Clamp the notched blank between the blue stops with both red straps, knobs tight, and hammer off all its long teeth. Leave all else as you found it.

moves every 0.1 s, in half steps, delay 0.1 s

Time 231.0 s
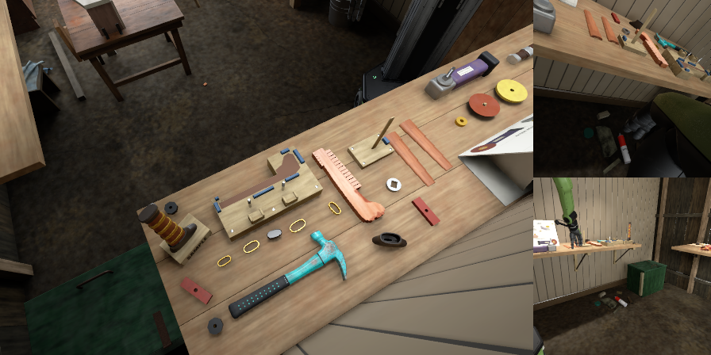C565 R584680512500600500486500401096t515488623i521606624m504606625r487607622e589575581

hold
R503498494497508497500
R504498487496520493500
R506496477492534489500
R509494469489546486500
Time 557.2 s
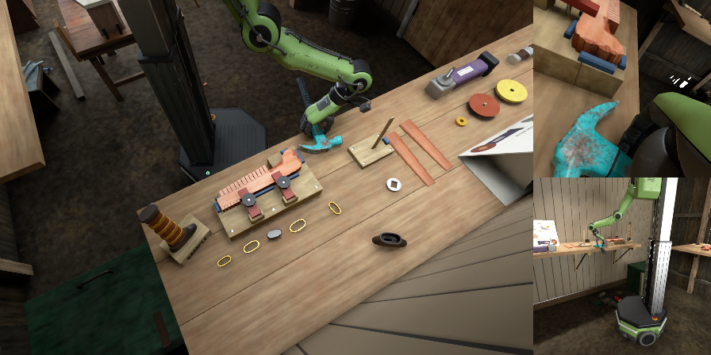C565 R541702385509599495403508479026t516528624i519569625m504568625r488567621e497623407

Rt502531488i500481494m500491497
Rt501527490i500483495m500492498r500497499
Rt501525491m501493498
Rt500523492i500484496
R504500502t500522493i499485496m501494498r500498500
Rt500521493m500494498
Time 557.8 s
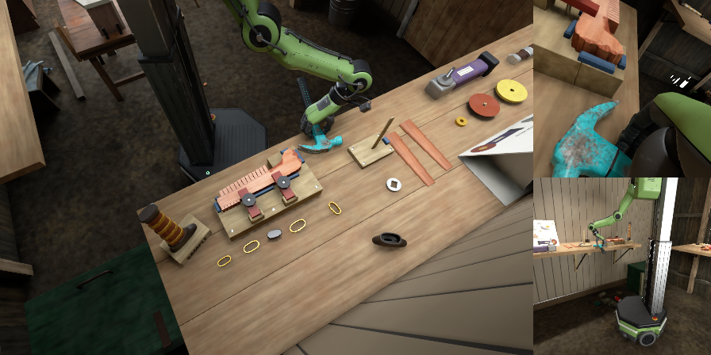C565 R541702385509599495403508479026t516527624i521569625m504568625r487567621e497623407

hold
Rt500524492i500484496m500493498r500497499
Rt501528490i500482494m500492497r500496499
R500500500t501530489i500481494
R500500493502494499500
R502500484503488498500
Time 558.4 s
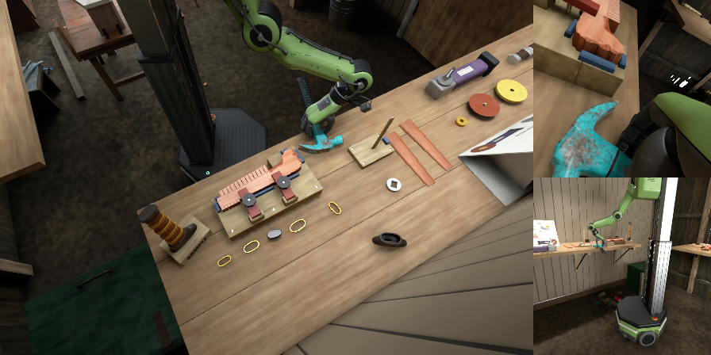C565 R541702385509599496403508479026t516527624i521568625m504568625r487566621e497623407

R502498477504484499500
R500498476504484499500t500528490i500482495
R500498476504484499500
R501498480504486499500t500521493i499487496m500495498r501497499
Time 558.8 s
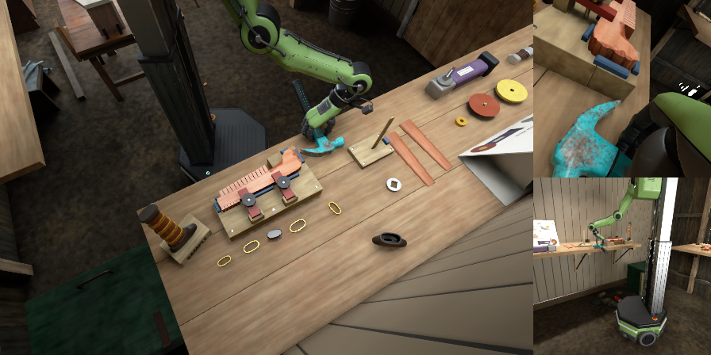C565 R542702381510599500405510469026t516526624i521568625m504568625r487566621e496623405

R501498487t500507498i499496499m500498499r500499500
Rt500499500i500501500m500501500r500501500
Rt500498500i501502500m500502500r500502500
Rt500498500i500503500m500503500r500504500
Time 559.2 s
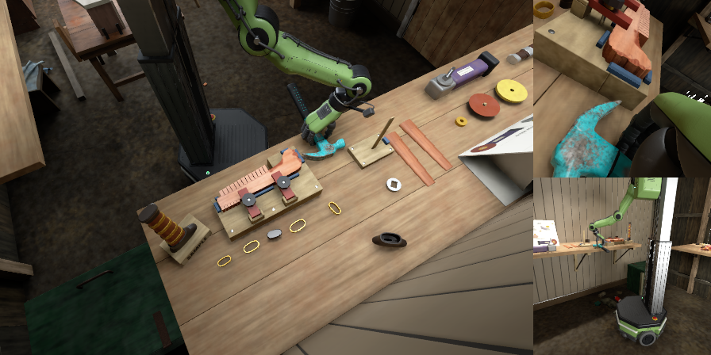C565 R541702379510599502407510464030t515524624i521569625m504569625r487567622e496623404

R501500502t500497500i500504500m500504500r500505500
Rt500489500i500511500m500511500r500512500
Rt500490500i500508500m500509500
Rr500507500
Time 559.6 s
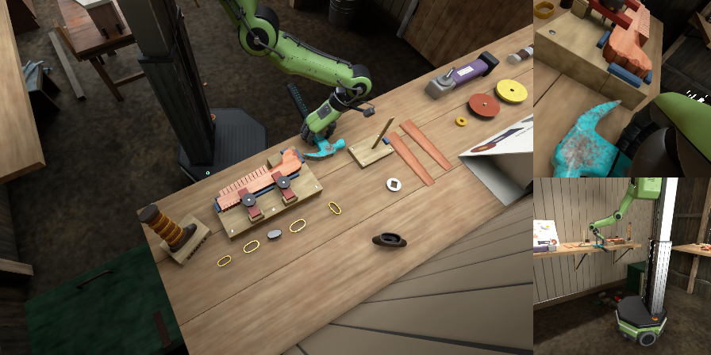C565 R542702379510599502407510464045t515517624i521578625m504577625r487576622e496623404

Rt500498500
hold
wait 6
R497474502498498501500
R500446507t500496500i500504500m500504500r500504500
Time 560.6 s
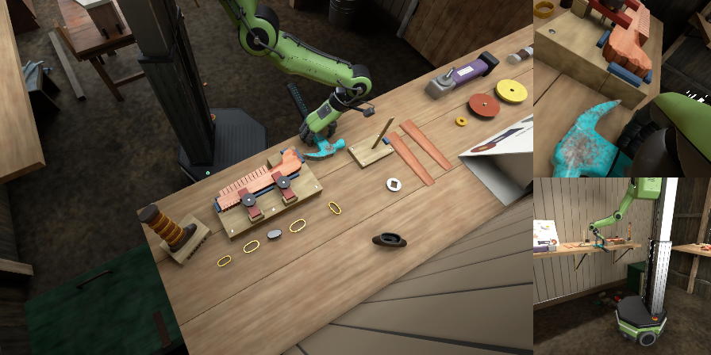C565 R542702379510599502407510464052t515513624i521580625m504580625r487580622e496623404

R520428518t500488500i500513500m500513500r500513500
R542424530502498496500t500480500i500520500m500520501r500517500
R562430538509486492500t500479499i500518500m500521501r501517500
R576440541517472489500
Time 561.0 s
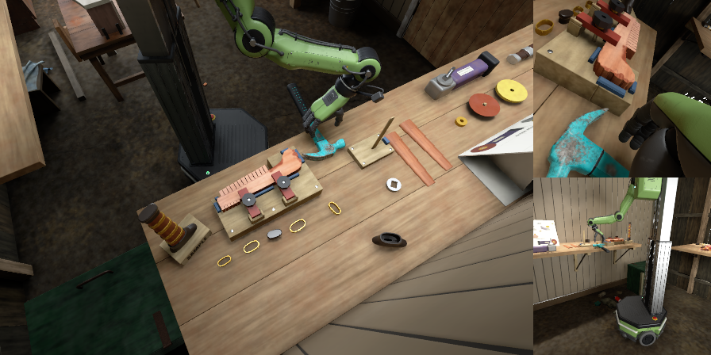C565 R546689383511599502408511463077t515501625i521593626m504593625r487593622e494623404

R580446540519462485500i500505499r500508500
R580446540517458482500i500503499r500505500
R571452537513462477500
R562460535508470473500
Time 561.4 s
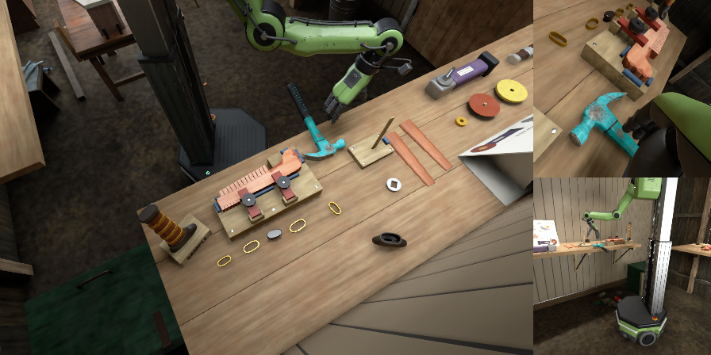C565 R562677391519597518421526444096t515488623i521605624m503606626r488606622e500621407

R545470530500494468500
R530476526497514463500
R533464531500516457500
R547444541502506453500
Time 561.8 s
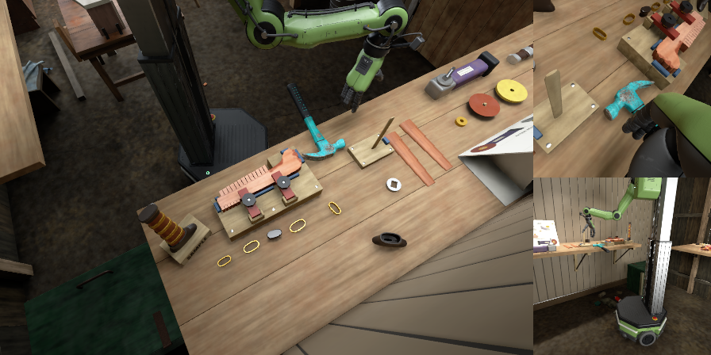C565 R574669398542589520434545440096t515488623i521604625m503606626r488607622e497624410

R555430545503498454500
R553424544504492459500
R549422544504488459500
R543420546504486459500
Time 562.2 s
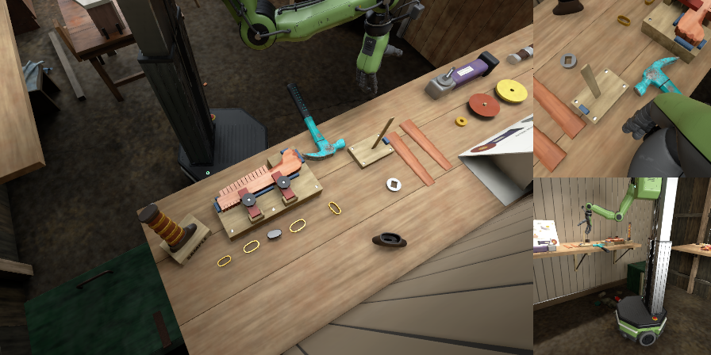C565 R586653407567570524453565440096t515488623i521604625m503606626r488607622e495625413

R536418546503486457500
R531416546503486454500
R522422548504488452500
R511434545505490451500
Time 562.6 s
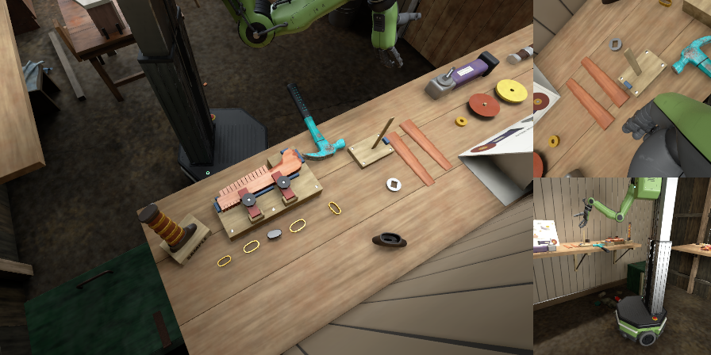C565 R594635417583546533482577438096t515488623i521604625m503606626r488607622e492627417

R491472540509494453500
R474510532511496456500
R456552520513500469500
R445578508514504481500
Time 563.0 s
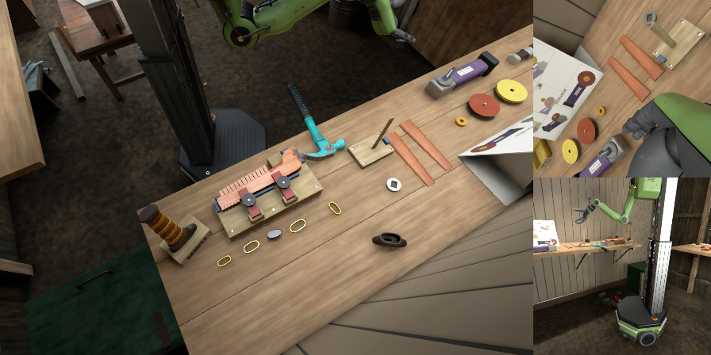C565 R591630425591515538511581443096t515488623i521604625m504606626r488607622e475633420

R441592499513506491500
R442594496512506497500
R441590494511506502500
R437588492511506505500
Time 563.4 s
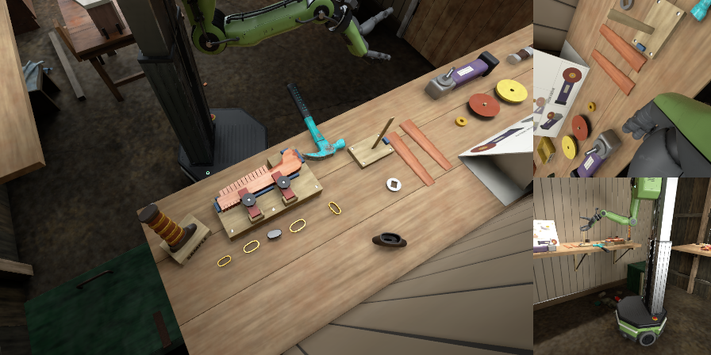C565 R579648425593506536513586450096t515488623i521604625m504606626r488607622e457635420

R434584491511506505500
R431584491509506506500
R428580490509506506500
R426578490509506506500
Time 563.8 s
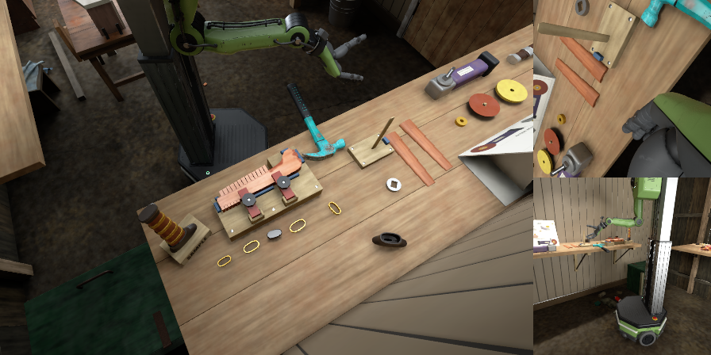C565 R565666423595507532508590456096t515488623i521604625m504606626r488607622e444634418

R423576489508506509500
R422572488508506509500
R419568487508506509500
R417564488507506510500
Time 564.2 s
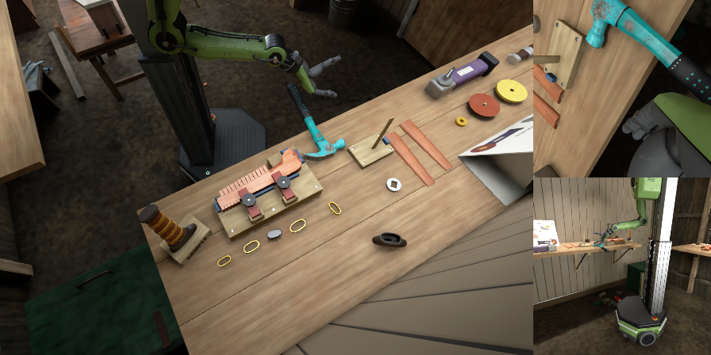C565 R551680420595510529502592461096t515488623i521604625m504606626r488607622e435632417

R426554490506506508500
R433548490506504508500m500502499
R441542491504504507500
R444536492504504507500
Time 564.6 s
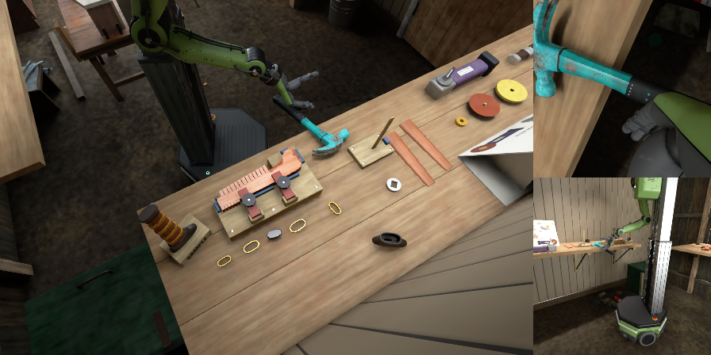C565 R535691418596514525495594465096t515488623i521604625m504605626r488607622e426629416

R444532492504504507500
R444530492504504507500
R444528492503504505500
R444528492503504505500
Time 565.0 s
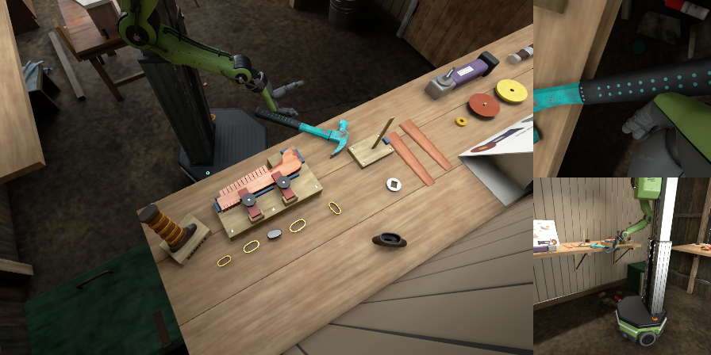C565 R524698416596518523490594468096t515488623i521604625m504607625r488607622e420626415

R463518496502502503500
R487506499501502502500
R500500500
hold
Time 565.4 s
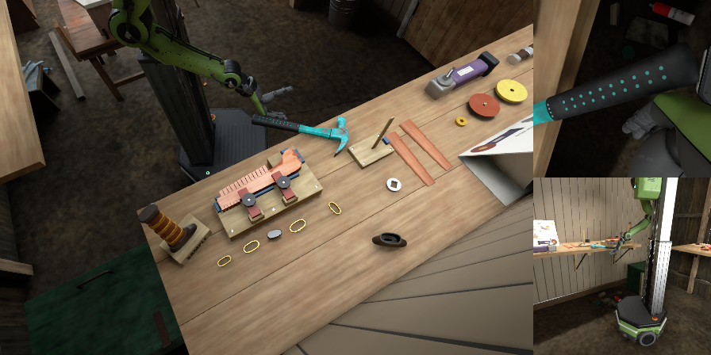C565 R516702415596520521487595471096t515488623i521604625m504607625r488607622e417625415

hold
hold
hold
hold
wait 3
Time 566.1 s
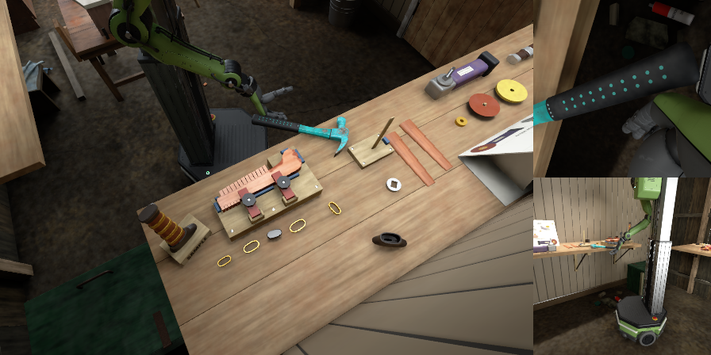C565 R516702415596520521487595471096t515488623i521604625m504607625r488607622e417625415

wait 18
R522490512497498499500t500511502i500494501m500494500r500494500
R547478524496494501500t500517502i500488501m500488500r500488500
R568466529491490504500t500515501m500488500r500489500
R573462526487486509500t500510500i500494499m500488500r500489500
R562460506479480519500t500509499i500493499m500488500r500489500
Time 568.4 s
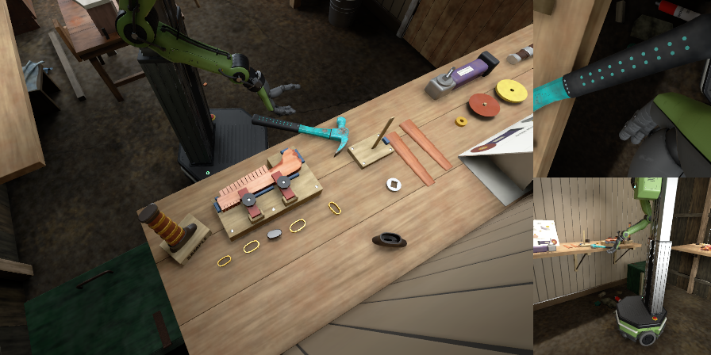C565 R526698419594523525487593465074t515504625i521592626m504595625r488595622e423628418

R544462487471474529500t500504500i500491500m500489500r500489500
R529460471467472534500t500504500i500492500m500495500r500496500
R524458464467472537500i500496500m500496500r500496500
R527458458468474538500t500503500i500499500m500499500
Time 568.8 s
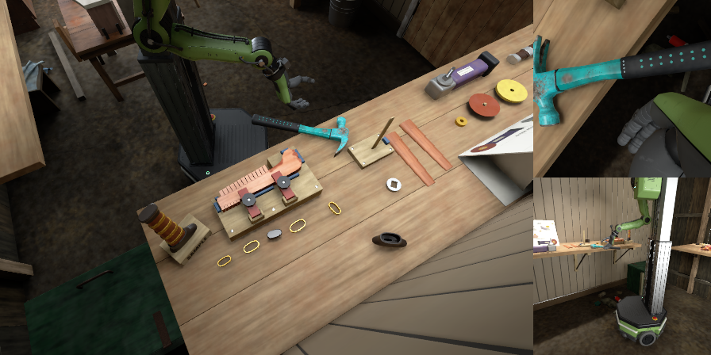C565 R534690417581548534477580444057t515511625i521583626m504583625r488584622e432631413

R531460453468474538500t501516498i500493499m500494499
R532470452470474542500t500503500i500498500m500498500
R531480450473474542500t499496500i500501500m500501500
R530488448477474544500
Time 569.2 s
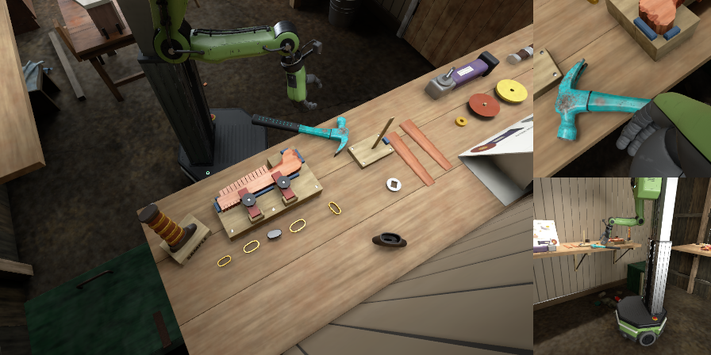C565 R540684407557575534470557423045t516519624i521579626m504579625r488582622e449633407

R527494443480474545500t500496500
R521506435484474547500
R516516427487474545500
R510516436492480539500
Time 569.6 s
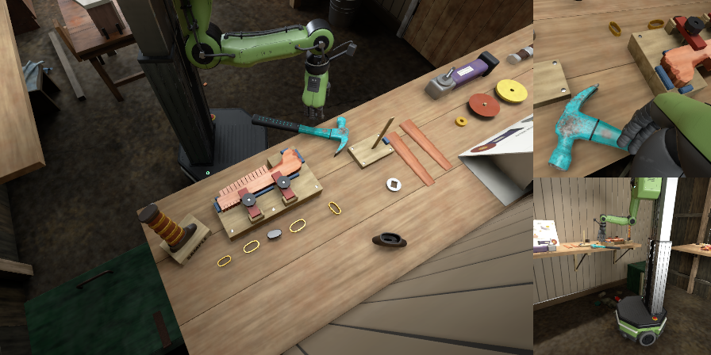C565 R544685394522593530471536411054t515513624i521581626m504582625r488582622e468631402

R505512451497486531500
R501506473500492517500
R499500488
hold
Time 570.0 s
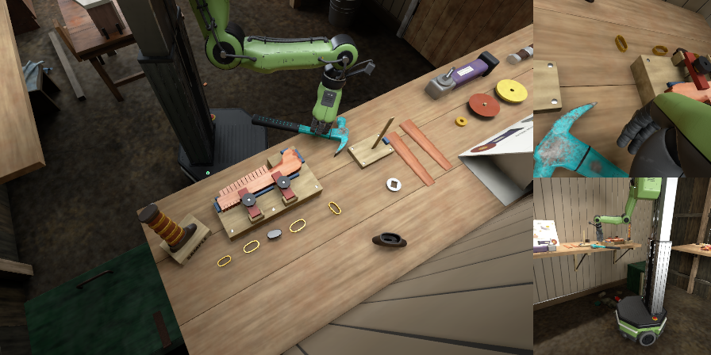C565 R544687386502596529473528408054t515513624i521581626m504582625r488582622e476629399

R500498500500500500500
R500500500
R500500500
R500502500t500501500r500498500
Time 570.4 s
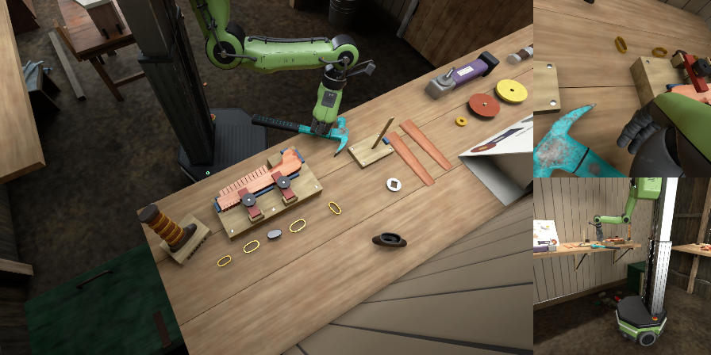C565 R544687386502596529473528408054t515513624i521581626m504582625r488582622e476629399

R502512499t500506500i500497500m500499500
R504524499502500499500t500502500i500498500m500498500
R506532498t500507500i500496500m500497500
R508534497502500499500t500498500i501500500m500499500
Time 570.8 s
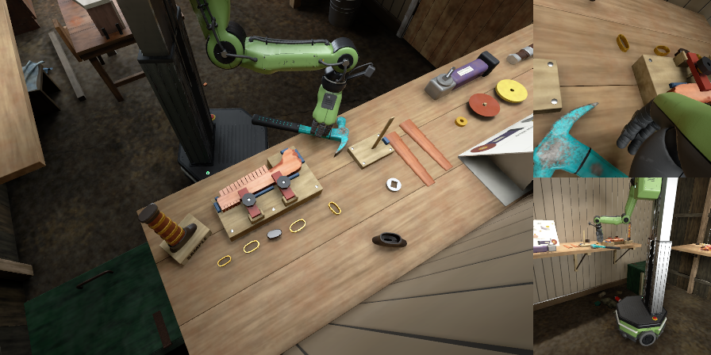C565 R544689386502596529473529408049t515516624i521579626m504581625r488580622e476629400

R508536497502498499500i500501500
R506536498503498498500i500501500
R506532498
R506526498
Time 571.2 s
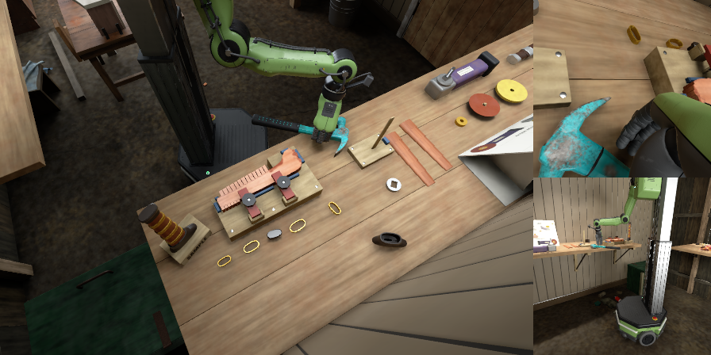C565 R546698385502595531474531408050t515514624i521579626m504580625r488580622e479629401

R504516499
hold
hold
R498500501500500500500t500504500i500496500m500496500r500496500
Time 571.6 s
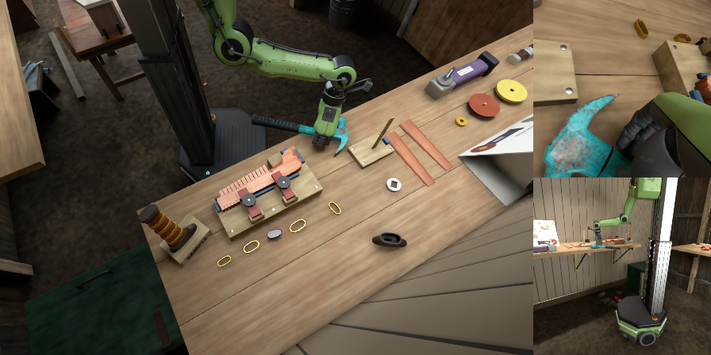C565 R547701385503595532474532409050t515514624i521579626m504580625r488580622e480628402

Rt500512500i500488500m500488500r500488500
R500500500t500508500i500492500m500492500r500492500
Rt500506499i500497499m500499499r500494499
R500500500t501511497i500494498m500499499r500496500
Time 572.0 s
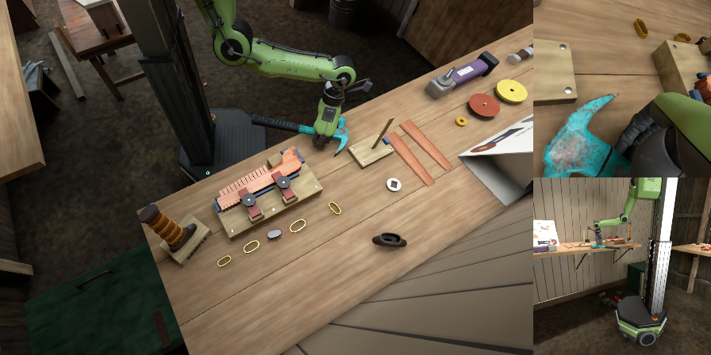C565 R547701385503595532474531409032t515523624i521570626m504571625r488570622e480628402

Rt501518495i500489497m500495498r500498500
Rt501516496m500494499r500497500
Ri499490498
Rt501512497i499489498m500497500r500497500
Rt501513496i499488497m500496499
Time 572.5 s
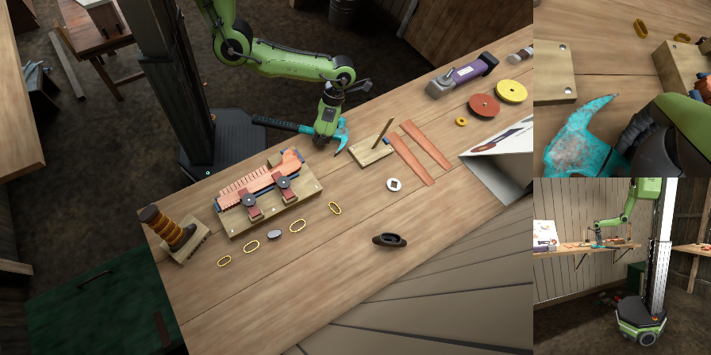C565 R547700385503595532474531409022t515531623i521568625m504568624r488566622e480628402

Rm500495499r500497499
Ri500488497r500497499
Rt502512497i500489497m500496499
R498502501500502500500t501506499i500492499m500498500r500499500
R496502498499508503500t501501500i500495499m500500501r499500500
R492502496499514506500i500496499
R489504495497520507500r500499500
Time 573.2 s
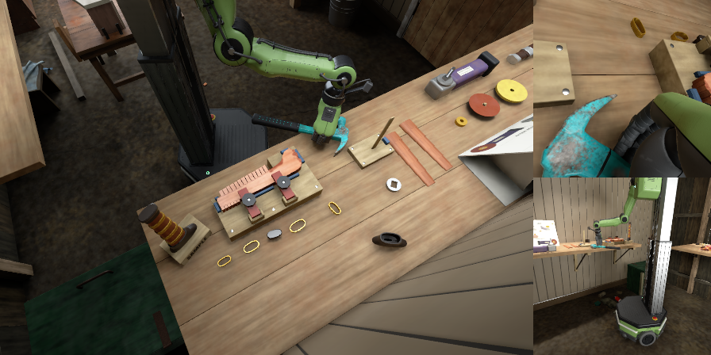C565 R546700385503595531471531410023t515529624i521566625m504567625r487565622e480628402

R487504492498522508500i500498500
R486506490497524509500t500505499i500499500m500500499
R485506488497524509500
R483508490497524509500t500506499i500499500
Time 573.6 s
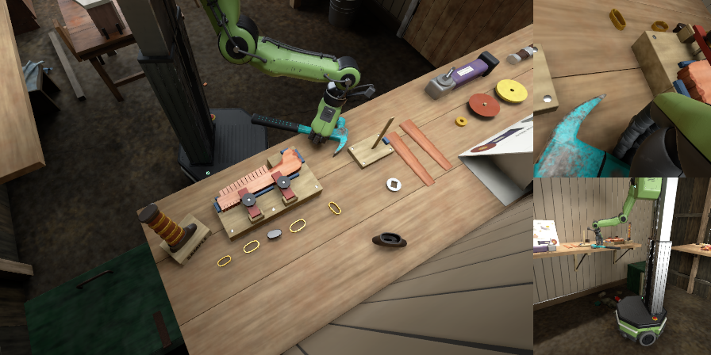C565 R545701384503596529456528415025t515526624i521564625m504567625r488565622e483627402

R483508490497524509500
R484508491496524508500t501508499
R486508490496524508500
R487508492493526507500
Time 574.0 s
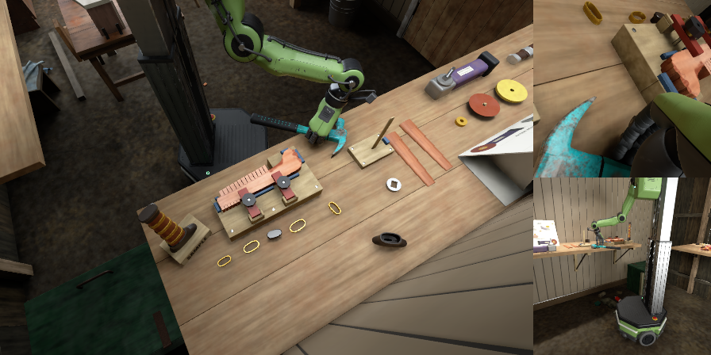C565 R543701382503597526440522423027t512523624i521564625m504567624r488567622e488626402

R487510492493526507500r500497499
R487510492493524507500
R489510491493524507500r500496499
R489512491493526507500r500496499
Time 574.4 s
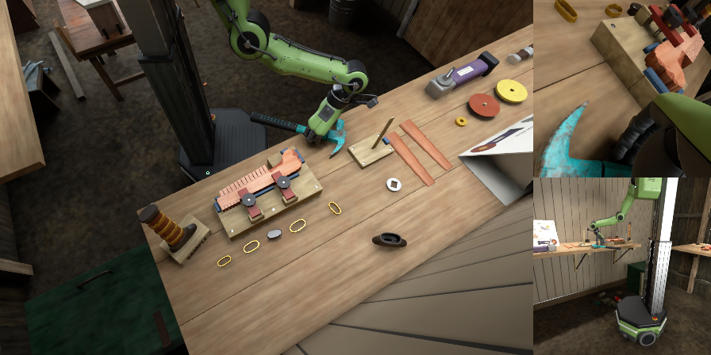C565 R543701382504598522429518432028t508522624i521564625m504567624r488570623e490625403

R489512491492526506500r500496499
R487512492492526506500r500496499
R490514492491526504500
R490514492491526504500r499496499
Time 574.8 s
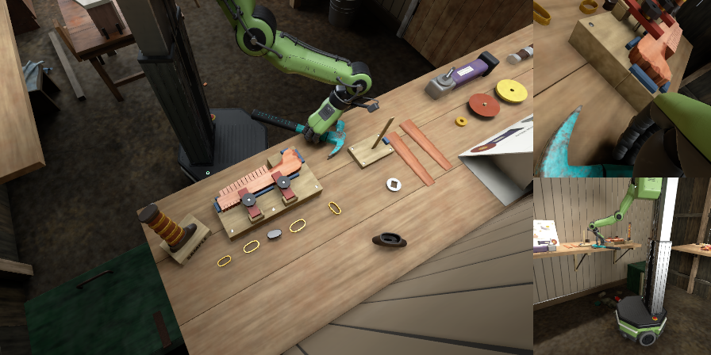C565 R542701381505599515417512446028t504523623i521564625m504567624r489573623e495623404

R490514492491526504500r499496498
R490516492492524506500
R490516492492522506500r499496499
R488516493493516504500t513504501i500504500m500503501r499497499
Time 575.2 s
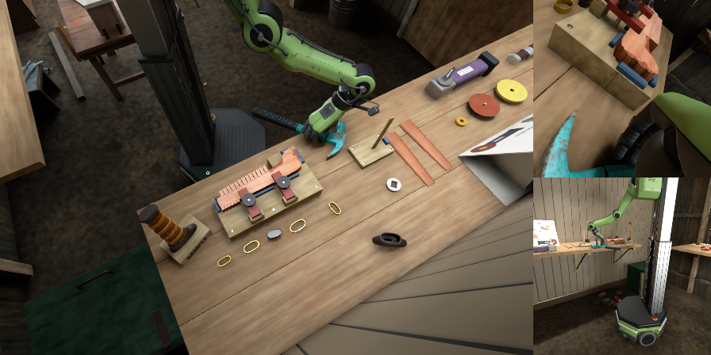C565 R543701380505599509410509458027t501524622i521564625m504568624r489576622e500620404

Rt512496502i500511501m500508501r499501499
Rt514490503i500515501m500511501r498504499
Rt515490502i500512500m500509500
R493508493t516495502r499503500
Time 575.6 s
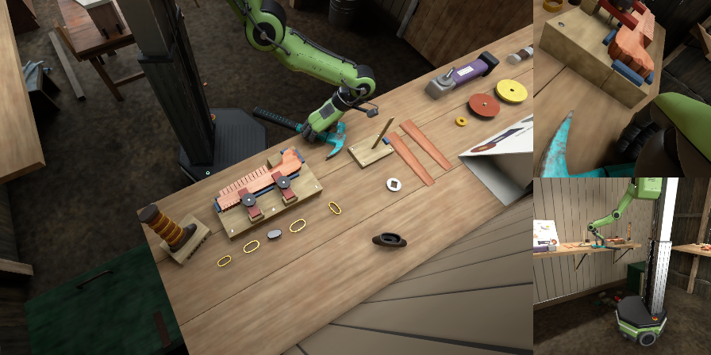C565 R542702380504600508408507460051t508512624i521577625m504578625r488581621e500620404

Rt513499500r499501500
Rt510501500i500504500
Rt509502500
Rt506504500
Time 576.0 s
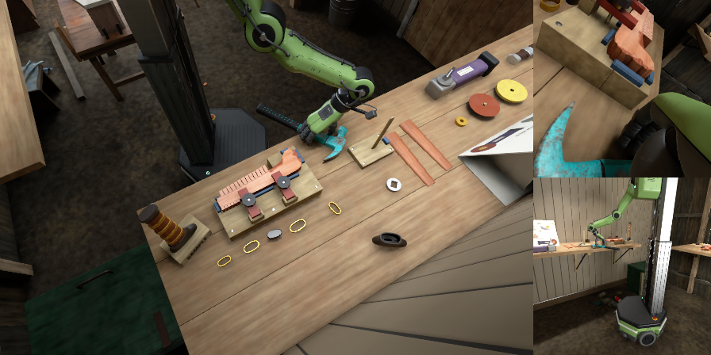C565 R541702380504600508408507461056t517510624i521580625m504580625r487582621e500621404

Rt504504500i500500501r500499501
Rt498506500i500497500m500499500
Rt497511500i500494500m500497500r501499500
Rt497515498i500492499m500496499r501498499
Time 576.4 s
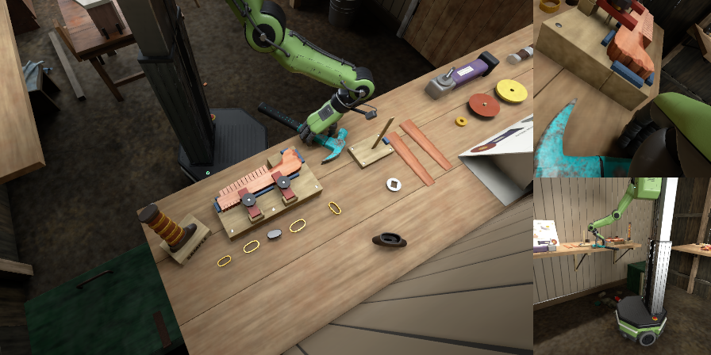C565 R541702380504600507408507461050t517514625i521578625m504579625r487582622e500620404

Rt499510499i500496500m500498500
Rt501517497i500493499m500496499r500497500
Rt503530491i500486497m500493498r500495500
Rt504538486i500482495m500490497r500493500
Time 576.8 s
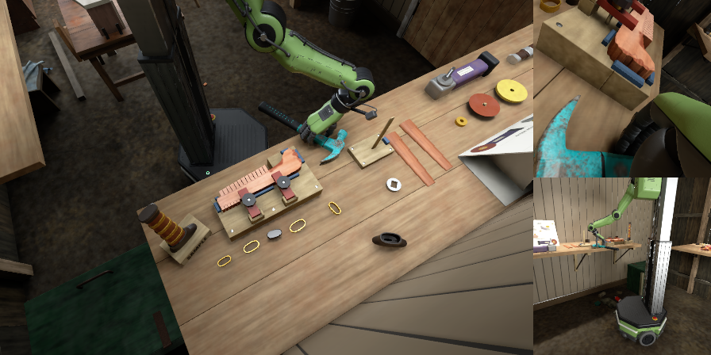C565 R541703380504600507408507461032t514524623i521568624m504576625r488584622e500620404

Rt505533487m500489497r500492499
Rt506535485i499478492m501481495r500491499
Ri499476492m501480495r500492499
Rt505535484i499475491r500492499
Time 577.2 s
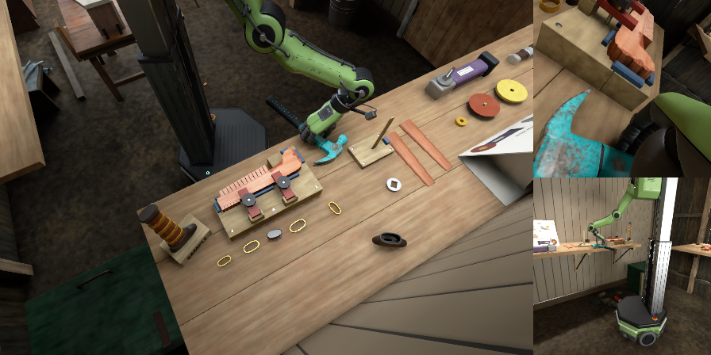C565 R541703379504600507408507461027t515529623i521568624m504573624r488579621e499621404

Rt505537483
Rt505538482m500484495r500494499
hold
hold
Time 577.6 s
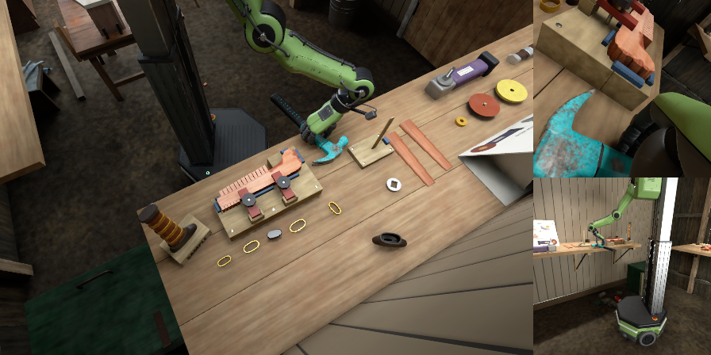C565 R541703379504600507408507461025t516528623i520566624m504570625r487575621e499620404

R499500503497506499500
R501500504496510501500
R499500506494514502500
R499500506494514502500
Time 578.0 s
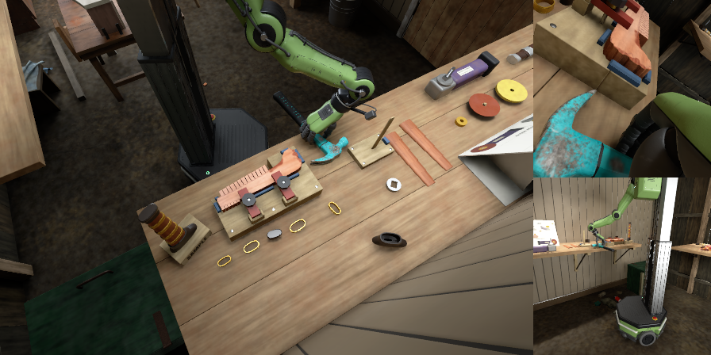C565 R541703380504600505406506466025t516528623i520566624m503570625r487574621e500620405

R499500506494514502500t503538482
R501500504496512501500
R501500504496508501500
hold
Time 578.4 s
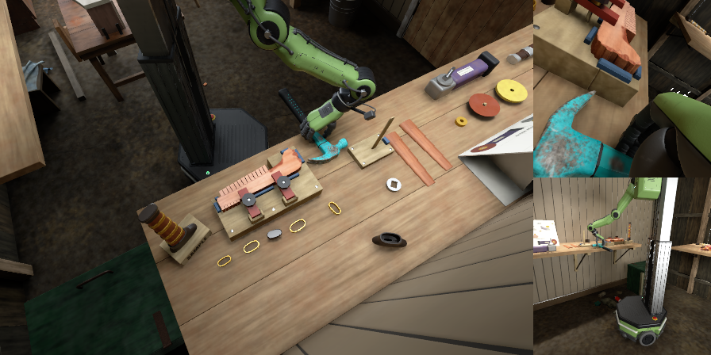C565 R541703381504600501404504473025t516528623i520567624m503570625r487574621e502619405

hold
hold
Rt501520494i500487497m501492498r500498500
Rt500499500i500499500m500500501r500501500
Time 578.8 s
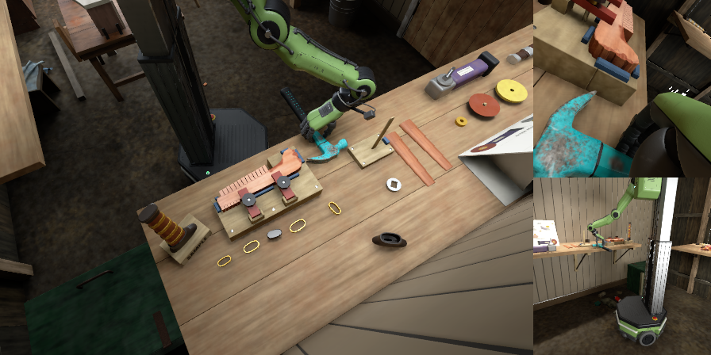C565 R541703381504600501404504474025t516528623i520567624m504570625r487574621e502619405

Rt500499500i500501500m500502500r500502500
Rt500498500i500503500m500503500r500503500
R500500500500500500500t500498500i500504500m500504500r500504500
Rt500490500i500508500m500507500r500508500
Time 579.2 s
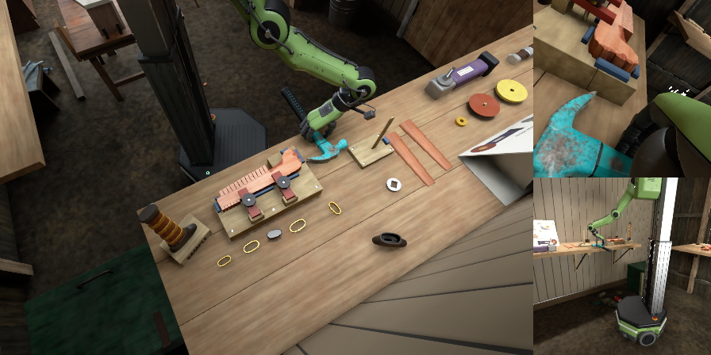C565 R541703381504600501404504474031t516525623i520570625m504573625r487577621e502619405

Rt500487501i500511501m500509500r500510501
Ri501508501m500506500r500505501
Ri501504500r500499500
hold
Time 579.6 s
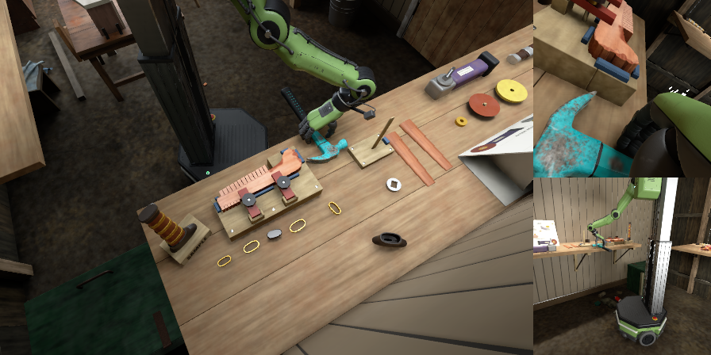C565 R541703381504600501404504474052t516513624i521580626m504581625r487585622e502619405

Rt499500500i500501500r500498500
hold
R500488500
R500470500498500501500
R497458507496498498500t500492500i500508500m500508500r500508500
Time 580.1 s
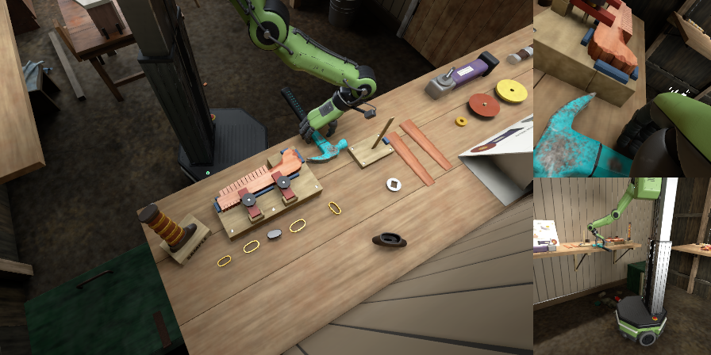C565 R541700381504600500404503474053t515513624i521581626m504581625r487582622e500620405

R491458518496494493500t500483500i500516500m500517500r500516500
R480472531494492484500t500477499i500519500m500523500r500523500
R470488542495490475500i500514499
R462500547498488468500i500508498
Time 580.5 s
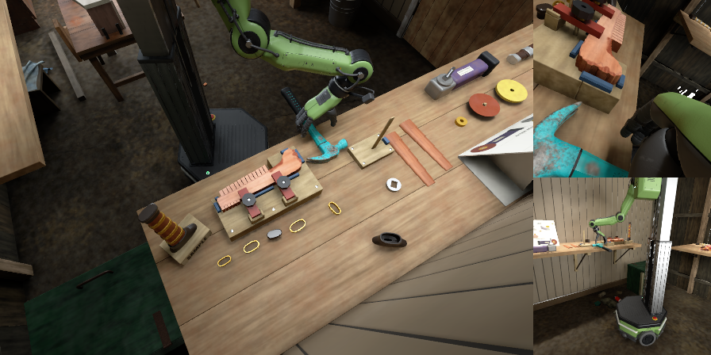C565 R538694386515599497406513468096t515490624i521602625m503604626r487605622e485628406

R456502549500488461500
R452504547501488456500
R450508541504486452500
R453514534504486452500
